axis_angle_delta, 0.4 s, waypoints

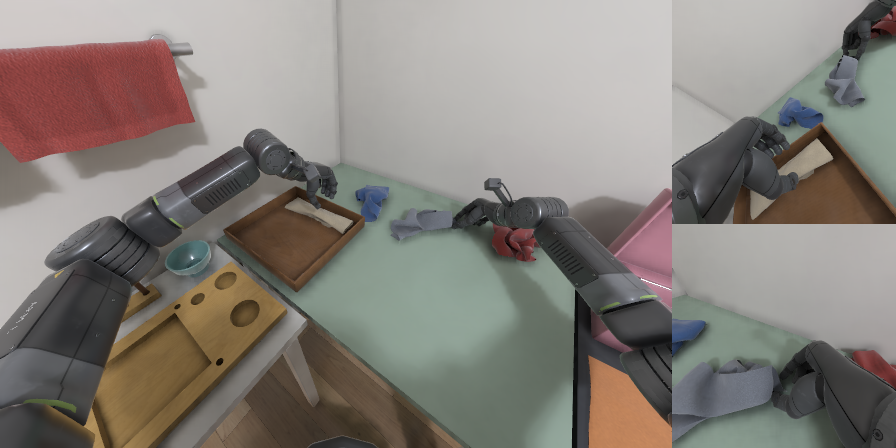R 751 -227 798, 15 55 -82, 96 -27 0, 11, tips 15 28 124, 15 65 125, 7 44 75, -10 40 66, -22 39 60. L 664 165 902, 12 -6 -99, -86 49 -13, 36, tips 15 -21 124, 21 -72 125, 4 -72 125, -13 -73 122, -27 -74 109. Base. Head 12 32. Camera 172 18 1262, 73 17 -66, 20 -98 -4

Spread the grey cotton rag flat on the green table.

right position: 0.0 0.0 0.1; gripper: 0.3; thumb: 0.0 0.6 0.0; index: 0.0 -0.5 0.0; middle: 0.0 0.0 0.0; ring: 0.0 0.0 0.0; little: 0.0 0.0 0.0
left position: 0.0 0.0 0.0; gripper: 3.6; thumb: 0.0 0.0 0.0; index: 0.0 -0.1 0.0; middle: 0.0 0.1 0.1; ring: 0.0 0.1 0.0; little: 0.0 0.0 0.0
base: 0.0 0.0 0.0
